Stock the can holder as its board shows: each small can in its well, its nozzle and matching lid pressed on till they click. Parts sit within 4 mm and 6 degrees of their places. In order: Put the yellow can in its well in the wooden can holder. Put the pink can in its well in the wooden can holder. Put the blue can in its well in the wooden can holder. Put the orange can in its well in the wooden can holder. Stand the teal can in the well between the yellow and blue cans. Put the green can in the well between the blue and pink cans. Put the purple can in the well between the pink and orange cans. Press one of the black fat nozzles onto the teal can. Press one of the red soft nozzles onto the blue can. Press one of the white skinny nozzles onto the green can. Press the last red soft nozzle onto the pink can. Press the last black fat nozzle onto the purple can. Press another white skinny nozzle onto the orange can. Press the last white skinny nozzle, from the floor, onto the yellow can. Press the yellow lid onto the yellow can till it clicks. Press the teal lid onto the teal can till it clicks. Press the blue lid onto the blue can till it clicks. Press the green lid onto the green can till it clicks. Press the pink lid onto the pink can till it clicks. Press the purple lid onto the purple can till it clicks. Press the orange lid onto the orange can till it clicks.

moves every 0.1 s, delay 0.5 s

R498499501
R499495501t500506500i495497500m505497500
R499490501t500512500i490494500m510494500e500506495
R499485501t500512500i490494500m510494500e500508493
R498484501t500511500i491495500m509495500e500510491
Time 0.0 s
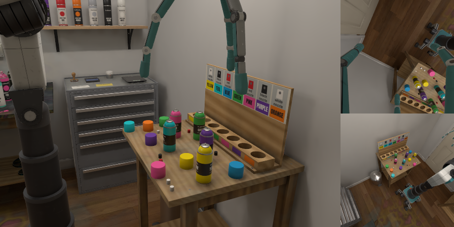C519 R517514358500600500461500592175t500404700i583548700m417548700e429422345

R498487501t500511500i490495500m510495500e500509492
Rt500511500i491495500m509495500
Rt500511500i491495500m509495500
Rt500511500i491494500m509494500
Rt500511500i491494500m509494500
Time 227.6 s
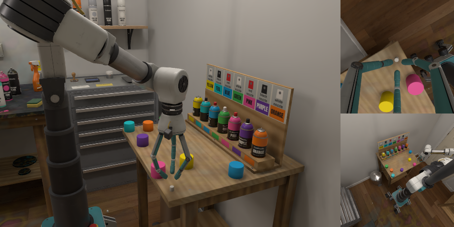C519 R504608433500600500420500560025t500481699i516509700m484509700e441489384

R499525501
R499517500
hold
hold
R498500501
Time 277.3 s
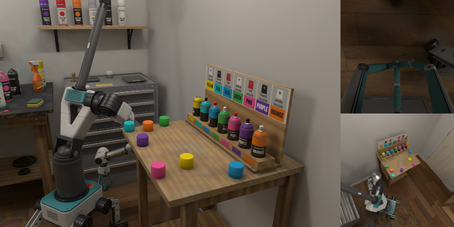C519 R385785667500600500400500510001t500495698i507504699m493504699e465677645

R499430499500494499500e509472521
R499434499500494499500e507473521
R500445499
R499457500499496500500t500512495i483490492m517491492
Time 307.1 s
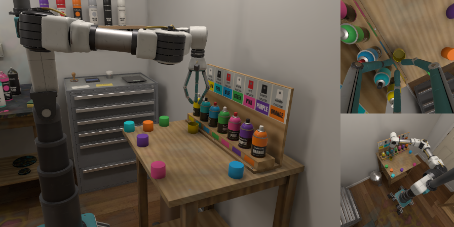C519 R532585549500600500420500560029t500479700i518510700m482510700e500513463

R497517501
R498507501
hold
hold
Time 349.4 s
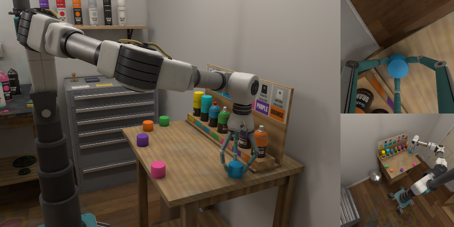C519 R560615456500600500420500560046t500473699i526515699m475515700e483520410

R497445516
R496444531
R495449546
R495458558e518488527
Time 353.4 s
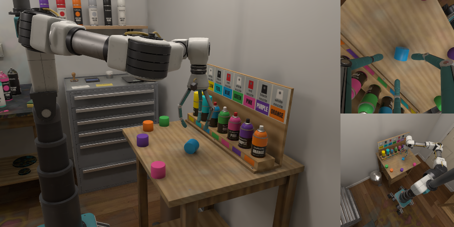C519 R527593498500600500432500573080t500454700i540523700m460523700e487516415

hold
hold
R500503503499503500500
R501507505499505500500
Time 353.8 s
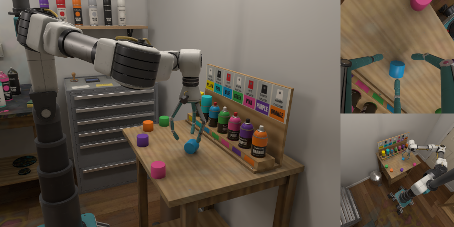C519 R521601490500600501434500575080t500454700i540523700m460523700e482518407

R500511505499505500500
R500511504500504500500
R500509504
R502506506
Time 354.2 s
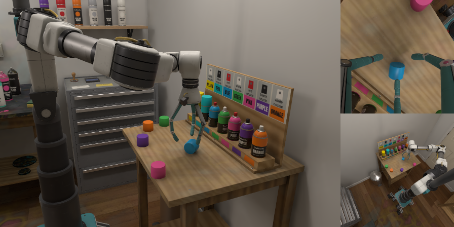C519 R521602489500600500434500575080t500454700i540523700m460523700e482519407

R503504510500500500500
R505502512
R505502513
R506503514
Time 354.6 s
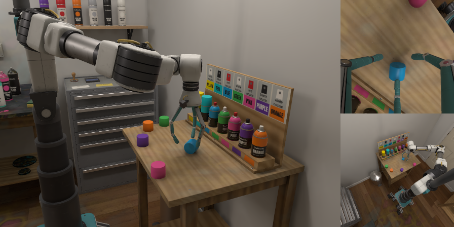C519 R521606491500600500438500579080t500454700i540523700m460523700e483520409

R505504514
R505505513m501500500
R505506513
R505507512e506502512
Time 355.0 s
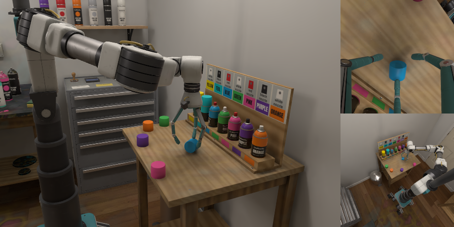C519 R523607493500600500438500579080t500454700i540523700m460523700e484521411

R505508512
R504508511m502499500
R504509510
R504507511m500499500
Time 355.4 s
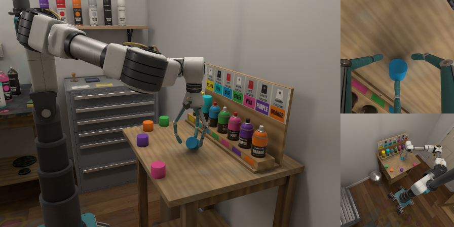C519 R525609498500600500438500579080t500454700i540523700m459524700e486523415

R505504512
R505499513
R504488511
R503477508
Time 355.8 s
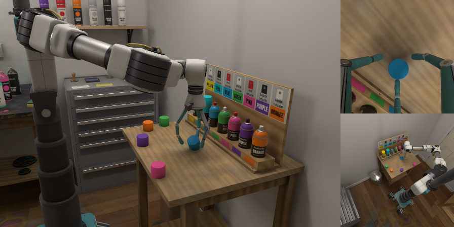C519 R527612501500600500438500579080t500454700i540523700m460523700e488524419

R501471505
R500471504
R499479502
hold
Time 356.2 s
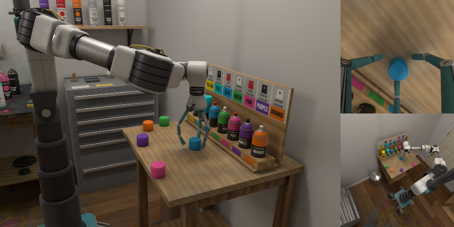C519 R529613505500600500438500579079t500454700i540523700m460523700e489525423

hold
hold
hold
R499498501500497500500t500503500i497499500m503499500
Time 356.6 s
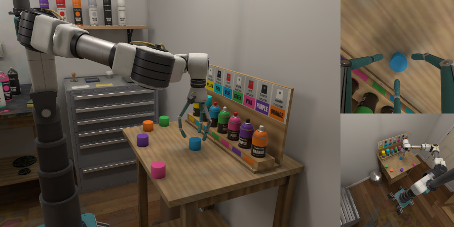C519 R529605506500600500438500579079t500454700i540523700m460523700e490523424

R498498502500494500500t500505500i495497500m505498500
R498500503500490500500t500505500
R498502504500486500500t500505500i495497500m504497500
R498504504500484500500t500503499i496498499m504498499
R498504503500484500500t500509498i489494498m511494498
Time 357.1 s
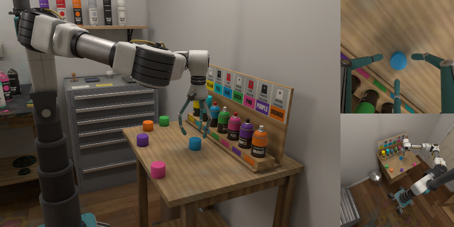C519 R529603506500600500438500579079t500454700i540523700m460523700e491522424

R498505503500487500500t500502500i497498500m502499500
R498506502500491500500t500499501i502501501m498501501
R498505502i505503501
hold
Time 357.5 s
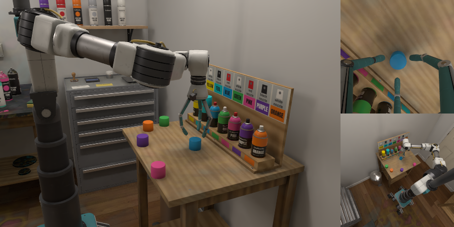C519 R529604507500600500432500573068t500460700i535520700m465520700e491522424

R499500501
hold
hold
hold
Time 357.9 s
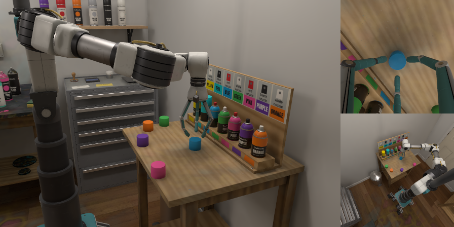C519 R529606508499600500421500562058t500464699i529517700m469518699e491522425

R498508500500500499500
R498517499e498505498
R497524499e498508500
R498524499e498508500
R498517500
hold
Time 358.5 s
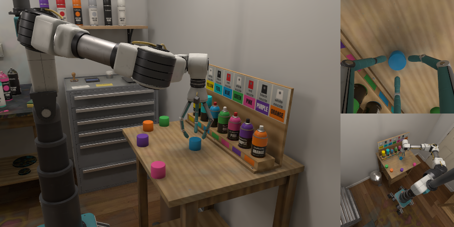C519 R529607508499600500420500560062t500463700i532519700m468519700e491523425

hold
hold
hold
Rt500503500i497498500m503498500
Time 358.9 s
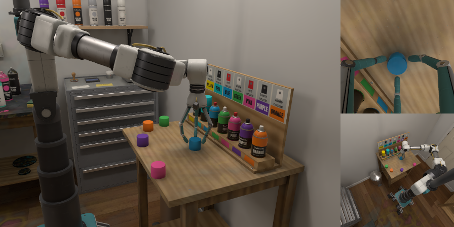C519 R529613508500600500420500560062t500463700i532519700m468519700e491525426

Rt500505500i495497500m504497500
Rt500505500m505497500
Rt500506500i495497500m505497500
Rt500506500i495497500m505497500
Rt500501500i499499500m501500500
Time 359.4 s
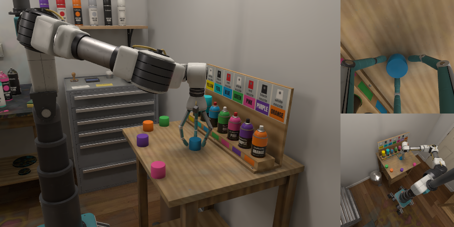C519 R529615508500600500420500560062t500463700i532519700m468519700e490526426

Rt500506498i492495497m509495497
Rt500513496i483490495m517490495
Rt500518495i478487493m522487493
hold
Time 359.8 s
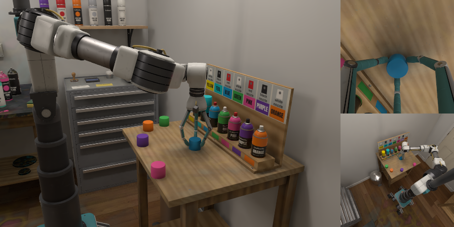C519 R529615508500600500420500560049t500469700i527516700m473516700e490526426

Rt500516496m521487493
Ri479488493
hold
hold
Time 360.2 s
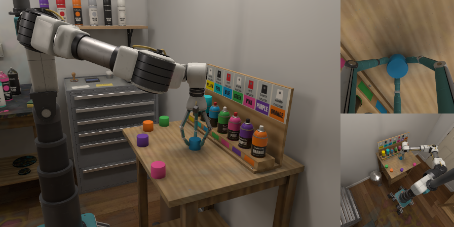C519 R529615508500600500420500560046t500471699i525515699m474515699e490526426

R499488500
R499475501
R500458502
R501446504
R506440511
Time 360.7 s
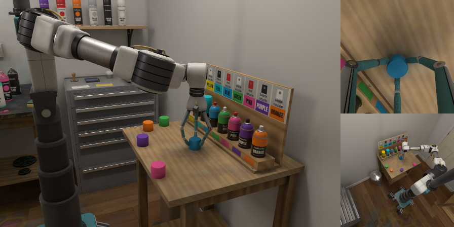C519 R529615508500600500420500560044t500472699i525515699m475515699e490526426

R511439520
R519445532e515477531
R525452540
R529458547
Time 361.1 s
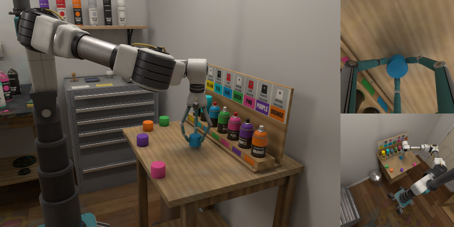C519 R529610508500600500420500560044t500472699i525515699m475514699e491523425

R531462550
R532464551
R532465550
R531467549
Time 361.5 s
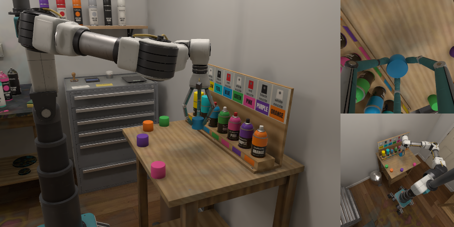C519 R532592513500600500420500560044t500472699i525515699m475514699e494517429

R528472546
R521486535
R512501523
R506507510
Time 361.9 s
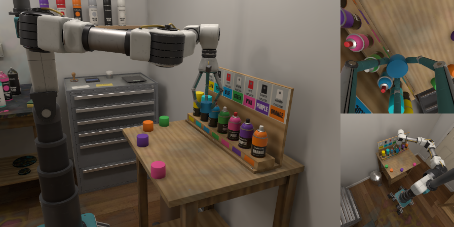C519 R542579528500600500420500560044t500472699i525515699m475514699e499511447

hold
hold
hold
R498499501
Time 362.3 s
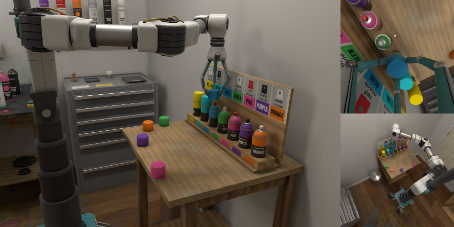C519 R552571542499600500420500560044t500472699i525515699m475514699e500506467

hold
R498500501
R498507500
R498515500e500505501
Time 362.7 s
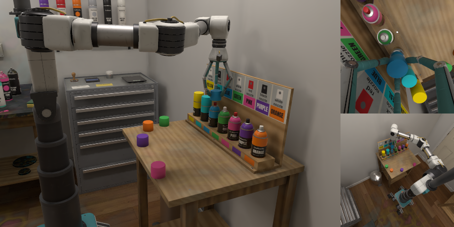C519 R554573545500600500420500560044t500472699i525515699m475514699e500507470

R499523499
R499525500
R499525500
R498522500
R498518500
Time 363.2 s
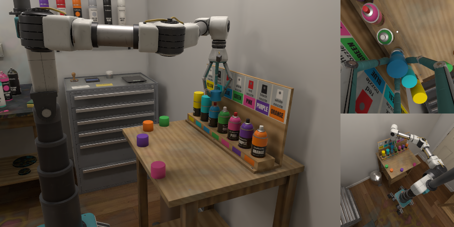C519 R554574545500600500420500560044t500472699i525515699m475514699e500507470

R498516500
R498513501
R498516501
hold
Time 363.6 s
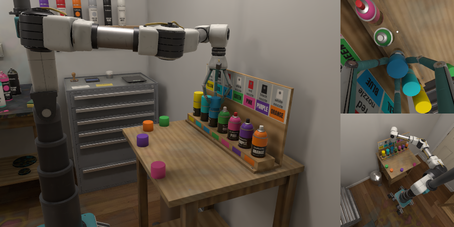C519 R554582545500600500420500560045t500472699i525515699m475515699e499510470

hold
R499508500
R499502500
R499498500
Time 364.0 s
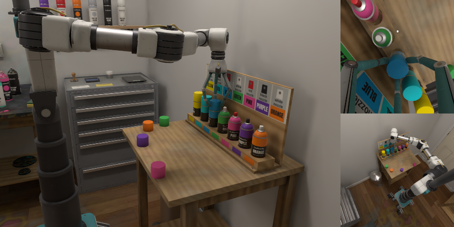C519 R554585545501600500420501560045t500471699i525514699m475515699e499513470

R498494500
R498490501
R498488501
R498488501
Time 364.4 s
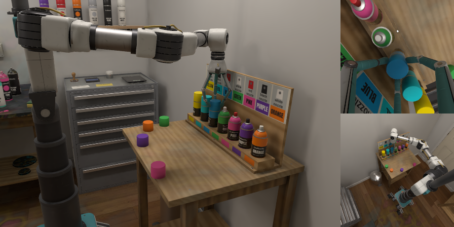C519 R554585545501600500420501560046t500471699i525514698m475515698e499513470

hold
hold
hold
hold
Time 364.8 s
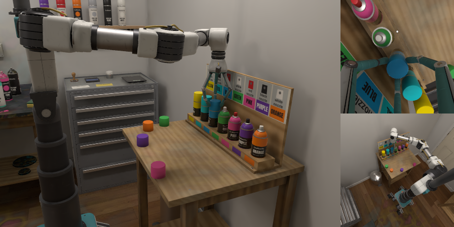C519 R554584545500600500420500560046t500471699i525514699m475516699e499513470

R498502500
R498507500
R498507500
R498504500
hold
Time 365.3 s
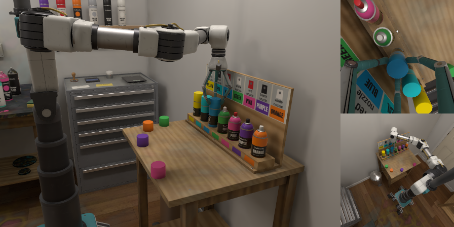C519 R554582545500600500420500560046t500471699i525514699m475516699e499512470

R498499500
R498498500
hold
Rt500512497i484491495m516490495
